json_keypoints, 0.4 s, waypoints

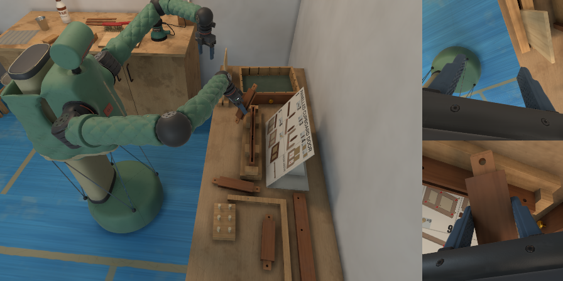R 821 35 136, 50 -4 -86, -37 89 -26, 50. L 627 328 281, 0 0 -100, 75 -66 0, 74. Base. Camera 721 -1030 1096, -4 66 -75, 100 3 -3
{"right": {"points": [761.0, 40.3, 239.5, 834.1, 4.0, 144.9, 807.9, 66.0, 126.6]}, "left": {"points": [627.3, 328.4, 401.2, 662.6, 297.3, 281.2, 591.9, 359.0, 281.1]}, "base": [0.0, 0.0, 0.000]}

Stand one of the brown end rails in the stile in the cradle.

{"right": {"points": [768.3, 82.6, 243.8, 862.9, 48.9, 171.6, 860.3, 108.1, 165.3]}, "left": {"points": [627.2, 328.5, 401.0, 662.5, 297.3, 281.1, 591.8, 358.9, 281.0]}, "base": [-0.1, 0.0, 0.000]}
